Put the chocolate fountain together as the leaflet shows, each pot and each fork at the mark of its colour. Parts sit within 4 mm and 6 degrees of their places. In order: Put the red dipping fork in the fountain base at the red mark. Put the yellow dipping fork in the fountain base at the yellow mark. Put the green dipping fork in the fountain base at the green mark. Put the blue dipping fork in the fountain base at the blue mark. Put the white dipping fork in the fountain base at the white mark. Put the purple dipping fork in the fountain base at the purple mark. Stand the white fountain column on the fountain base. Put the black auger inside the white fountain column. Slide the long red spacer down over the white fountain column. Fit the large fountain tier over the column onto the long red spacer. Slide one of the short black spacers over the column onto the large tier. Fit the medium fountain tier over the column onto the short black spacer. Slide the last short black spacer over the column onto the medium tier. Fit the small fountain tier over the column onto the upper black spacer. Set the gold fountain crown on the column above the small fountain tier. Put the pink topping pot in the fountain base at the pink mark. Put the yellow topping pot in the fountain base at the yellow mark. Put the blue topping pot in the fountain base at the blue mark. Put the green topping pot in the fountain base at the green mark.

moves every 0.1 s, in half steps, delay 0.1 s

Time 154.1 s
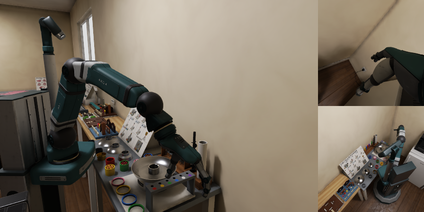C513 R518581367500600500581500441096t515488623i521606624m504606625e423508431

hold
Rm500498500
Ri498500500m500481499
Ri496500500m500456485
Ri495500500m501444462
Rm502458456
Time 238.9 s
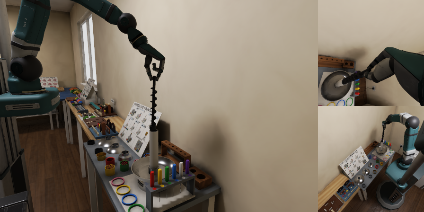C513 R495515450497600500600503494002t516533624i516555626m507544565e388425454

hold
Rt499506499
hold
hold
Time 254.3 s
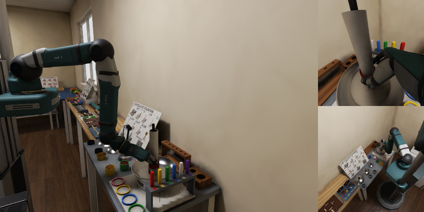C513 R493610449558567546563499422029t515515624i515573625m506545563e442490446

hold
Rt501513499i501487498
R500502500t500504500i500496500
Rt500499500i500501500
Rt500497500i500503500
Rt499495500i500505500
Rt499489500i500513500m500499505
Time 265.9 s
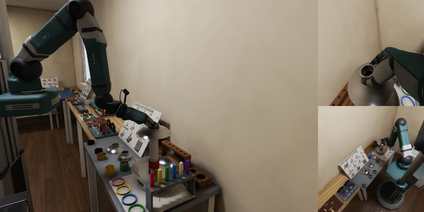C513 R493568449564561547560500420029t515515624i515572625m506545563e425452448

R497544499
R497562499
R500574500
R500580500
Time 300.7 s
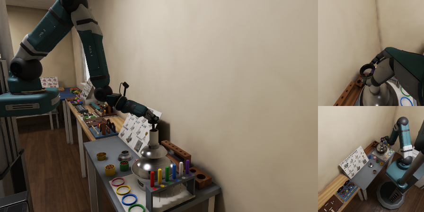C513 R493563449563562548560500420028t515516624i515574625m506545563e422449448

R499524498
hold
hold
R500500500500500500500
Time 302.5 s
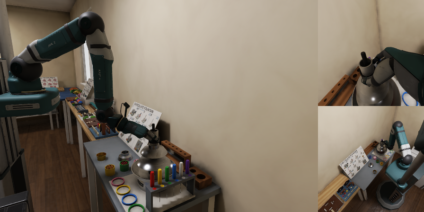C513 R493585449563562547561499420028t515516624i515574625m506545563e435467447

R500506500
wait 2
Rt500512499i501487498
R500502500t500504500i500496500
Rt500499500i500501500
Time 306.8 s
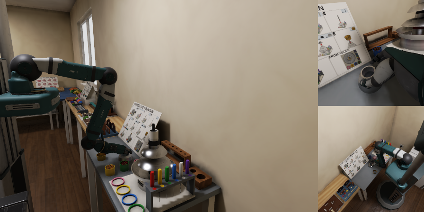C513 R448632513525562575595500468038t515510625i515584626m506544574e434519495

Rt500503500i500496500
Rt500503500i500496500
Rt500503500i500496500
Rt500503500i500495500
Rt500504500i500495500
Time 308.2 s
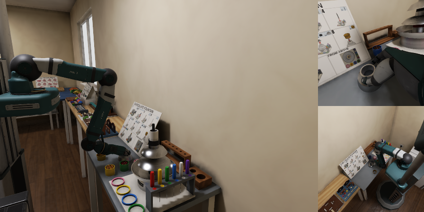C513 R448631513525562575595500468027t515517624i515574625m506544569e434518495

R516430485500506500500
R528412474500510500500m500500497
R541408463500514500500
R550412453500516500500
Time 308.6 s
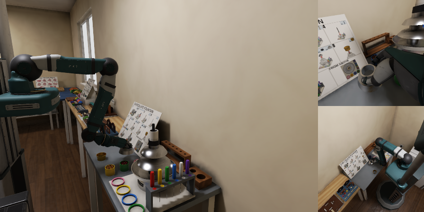C513 R454615508530562573593500462027t515517624i514574625m507544566e437501490

R555414449500518500500m500501497
R556414446502518499500
R556414446502518499500
R556414446500516500500
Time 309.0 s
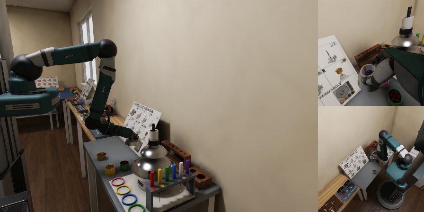C513 R466597497539562569587500450028t515517624i514574625m507545563e437481479

R556412446500516500500
R556412444500516500500
R553414443500516500500
R550414442499516498500
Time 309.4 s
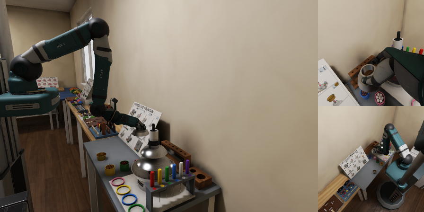C513 R476581488545562564581501442028t515517624i514574625m507545563e433465471

R547414439499516498500
R544412438500516500500
R541412435500516500500
R533414431498516501500
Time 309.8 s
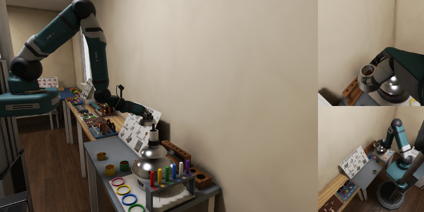C513 R486563475552561559575501433028t515517624i514574625m507545563e422448462

R526416423498516501500
R518422420500518500500
R511456418499518498500
R509498424499516498500
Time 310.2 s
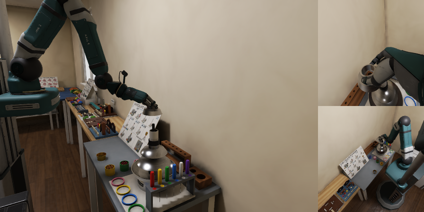C513 R491546460559561552566501425028t515517624i514574625m507545563e408436455

R508538443500512500500
R504562466500508500500
R500570483
R498566490
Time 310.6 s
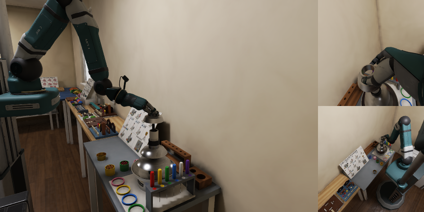C513 R493557450563561548560500420028t515517624i514574625m507545563e416442449

R500554494
R499542496
R499524498
hold
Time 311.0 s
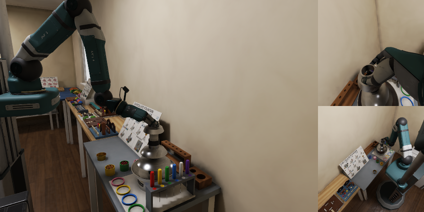C513 R493566449563561547560500420028t515517624i514574625m507545563e423450448

hold
hold
Rt500519496
hold
hold
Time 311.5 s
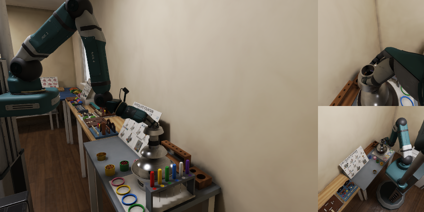C513 R493566449563561547560500420028t514517624i514574625m507545563e423450448

R500502500
R501502502
R503504501
R503504501
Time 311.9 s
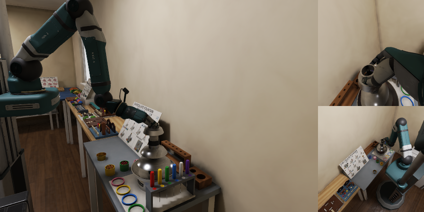C513 R493566449563561547560500420028t514517624i514574625m507545563e424450448

R500508500499500498500
R500516500
R500530500
R500542500
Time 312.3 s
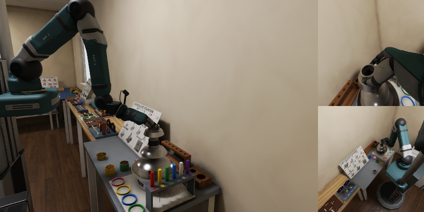C513 R493569449563561547560499420028t514517624i514574625m507545563e425452448

R500546500
R500540500
R500524500
hold
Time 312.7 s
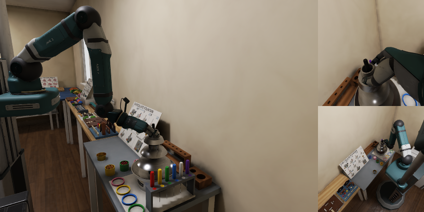C513 R493578449563561547560499420028t514517624i514574625m507545563e431461447

hold
R500502500t501514498i503485497
Rt500505499i501495499
Rt500499500i500501500
Rt499497500i499503500
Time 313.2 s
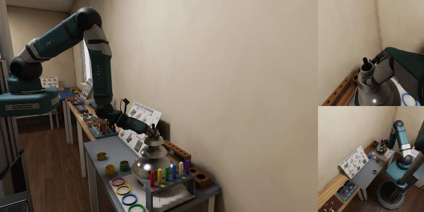C513 R493578449563561547560499420029t515516624i515576625m507545563e431461447

Rt499495500i499505500
R497498497t500485500i500516500m500499505
R485490489500502500500t501488500m500498507
R470476479500506500500t501493500i501509500m500499509
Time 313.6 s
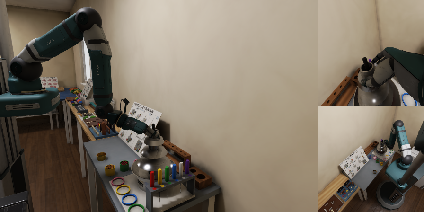C513 R493578449564561547560499420043t514507624i514586626m507544565e431461447

R453458467500508500500i501501500
R440444461500510500500m500501504
R434442468499510503500
R435454487
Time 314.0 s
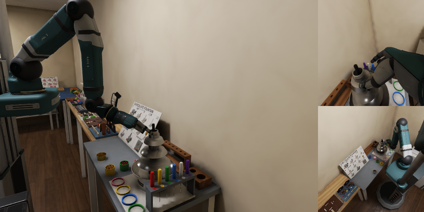C513 R481567441566562542554499416049t515503624i515591626m507544573e422450444

R445492530496494506500m500500501
R458532568495482508500
R466554588495474508500
R466556590495472508500
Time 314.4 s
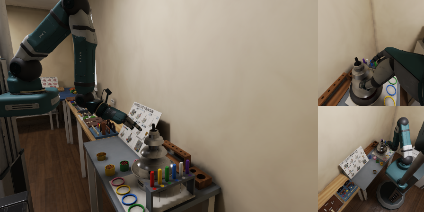C513 R471571452559566546562499422049t515503624i515590626m507544574e424451448

R462554590494472507500
R460554591494470507500
R457556589492470507500
R457556588492470507500
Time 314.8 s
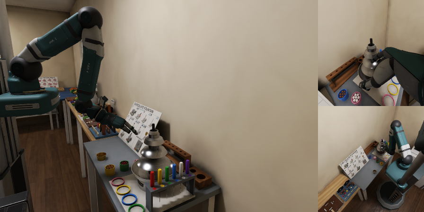C513 R463581468547571553575499434049t515503624i515590626m507544574e430458456

R449556584492468507500
R444556582492468507500
R438554578491468505500
R435554575491468505500
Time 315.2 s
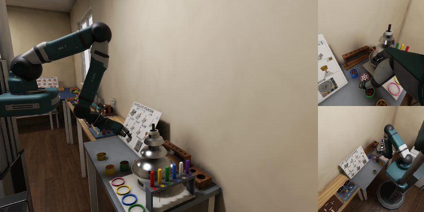C513 R450594486529577557589499455049t515503624i515590626m507544574e436473474

R430554568491466505500
R424552564489466504500
R420550559489464504500
R419550557491464504500
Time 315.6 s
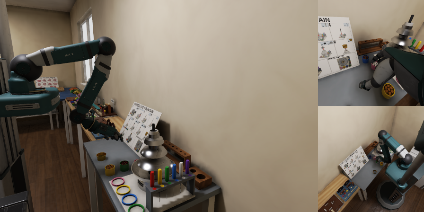C513 R434606499513582556598499478049t515503624i515590626m507544574e435486490

R418550555491464504500
R421550552492464501500
R435558542492468501500
R448564533494474500500
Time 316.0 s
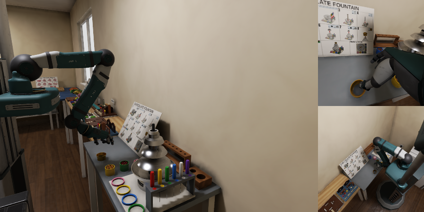C513 R418617509499586551600500503049t515503624i515590626m507544574e428499505

R469558520496484501500
R485544510
R495524504500498500500
hold
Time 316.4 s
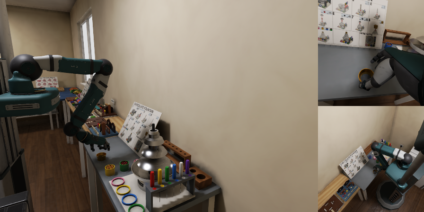C513 R414626512495587550599500510049t515503624i515590626m507544574e425508510

hold
hold
hold
R499520498t500505500i500496500
R501540497
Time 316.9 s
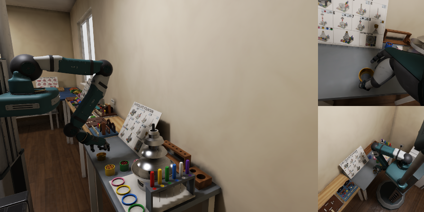C513 R413628511495587550599500510048t515504624i515590626m507544574e425510510

R502544499t500505500
R502532499t500505500i500496500
R499518498t500504500i500496500
Rt500504500i500496500
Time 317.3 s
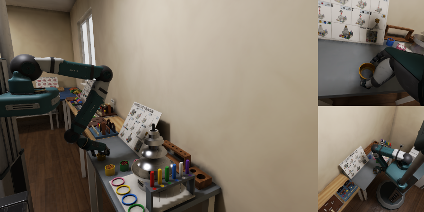C513 R414635511495587550599500510040t515509624i515585626m507544574e425516510

R500500500t500504500i500496500
Ri500496500
Rt501503500i500496500
Rt501503500i500495500
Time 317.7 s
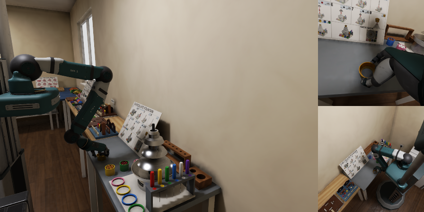C513 R414635511495587550599500510034t515513624i515580626m507544574e425516509

Rt500501500i500498500
Rt500507499i500493499m500500498
Rt500514498i501487498m500500497
Rt501516498i502485498m500500497
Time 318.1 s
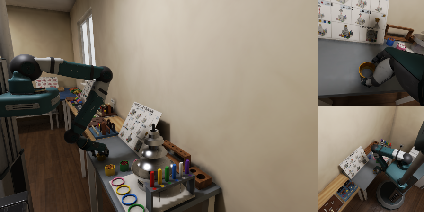C513 R414635511495587550599500510031t515515624i515578625m507544572e425516509

Rt501517498i502483498m500500497
Ri501483497m500500497
R500496500m500500497
R502480499m500500497
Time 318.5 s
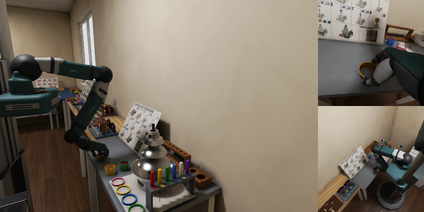C513 R414635511495587550599500510030t515515624i515577625m507544569e425516509

R507458497500502500500
R522434489500508500500t501517497m500500497
R538416481500514500500
R554412475500520500500m500500497
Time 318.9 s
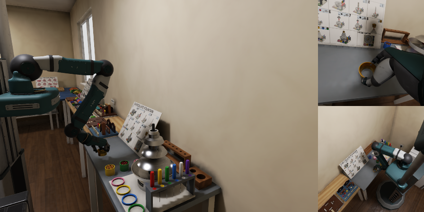C513 R418622509498587550600500505030t515515624i514577625m507544565e428503506

R566416470500522500500
R571420468500522500500
R574420465500522500500m500501499
R574420463500522500500
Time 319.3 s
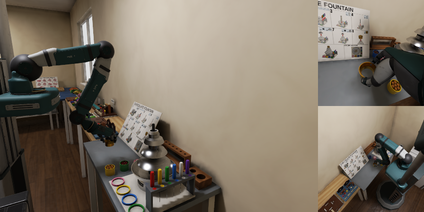C513 R433605503505587550599500489031t515515624i514577625m507544563e432480493

R574420463500520500500
R573420461500520500500
R571420457500518500500
R569418456500518500500
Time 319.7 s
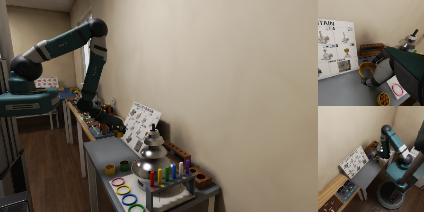C513 R448589496512587549597500475031t515515624i514577625m507545563e426457479

R567418452500518500500
R566418449500518500500
R563418448499516498500
R563418446499516498500
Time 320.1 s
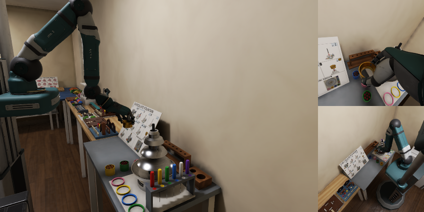C513 R462572486519586547593500463031t515515624i514577625m507545563e413440467

R559420443500516500500
R556420440500518500500t500517497i503484497
R555418436500516500500
R552420435498516501500
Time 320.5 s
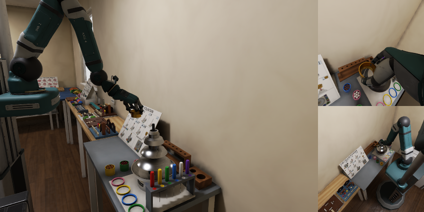C513 R474555474524586544588500452031t514515624i516577625m507545563e399430459

R551420433498516501500
R552424430500516500500
R552432428499516498500
R550468431499514498500
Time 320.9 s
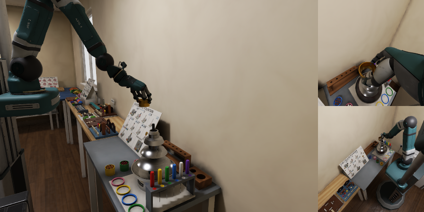C513 R485539461529587541581500442031t513515624i516577625m507545563e390426455

R546510437500512500500
R535546452500510500500
R522566468500506500500
R510570481
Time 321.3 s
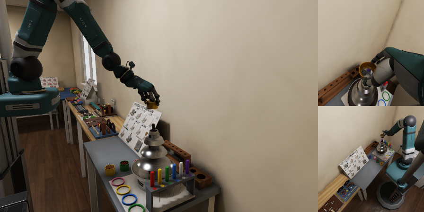C513 R492546451531587539577501437031t513515624i516577625m507545563e400431452

R504568488499502498500
R503566490t503517498
R502562493
R500552496
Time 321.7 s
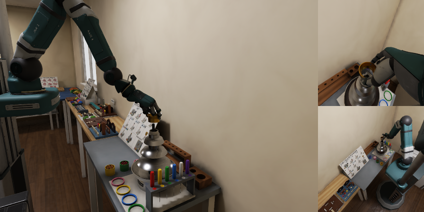C513 R493560449532587538577500436031t514515624i516577625m507545563e411438450

R499542498500500500500
R497524499
hold
hold
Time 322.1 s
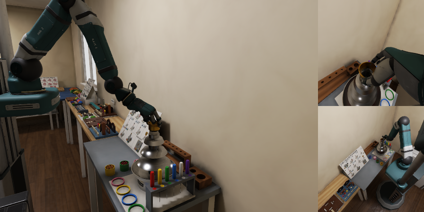C513 R493566449532587538577500436031t515515624i516577625m507545563e415442449

hold
hold
R500504500503502501500
R500508500
R500512500
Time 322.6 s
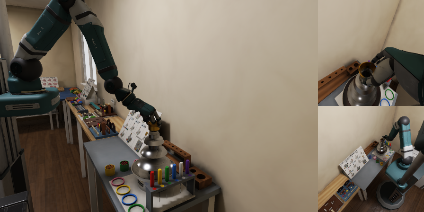C513 R493566449532586539576501435031t515515624i516577625m507545563e416442449

R500514500
R500518500
R500522500
hold
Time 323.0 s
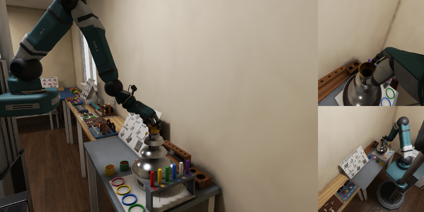C513 R493569449532586539576501435031t515515624i516577625m507545563e419445449

R500504500
hold
hold
R500502500t501509499i500492499
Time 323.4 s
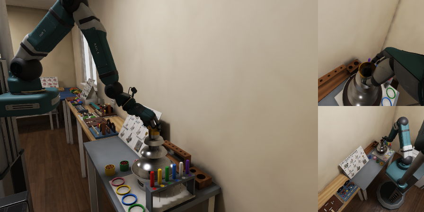C513 R493571449532586539576501435031t515515624i516577625m507545563e419445449

Rt500499500i500499500
R500502500t500498500i500502500
Rt500496500i501504500
Rt500490500i500511500m500499503
R500496500t500489500i499511500m500500506
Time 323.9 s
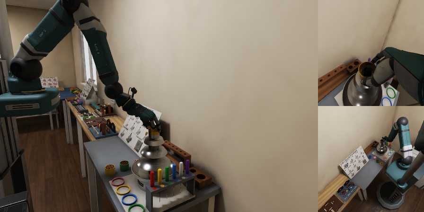C513 R493571449532586539576501435035t515513624i516580625m507545563e419445449

R500478500t500493500i499508500m500500506
R500456500m500500506
R500428500m500499505
R497414503m500499504
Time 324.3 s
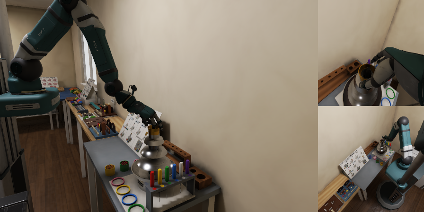C513 R493565449532586539576501435049t515503624i515590625m507544570e413440450

R489438521494488507500m500500503
R483476539487476516500
R482504548483470517500
R482514548482470515500
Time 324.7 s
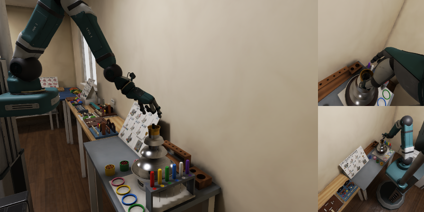C513 R491555453525589537581502441049t515503624i515590625m507544574e406434452

R481518544484468513500
R481518544484468513500
R482518543483468511500
R484518541483466511500
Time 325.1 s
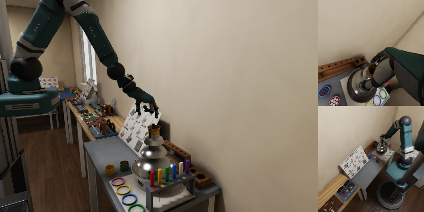C513 R486559463506596528593505463049t515503624i515590625m507544574e406434456

R483518539482466509500
R483518539483466507500
R483520539484466504500
R484524536484468504500
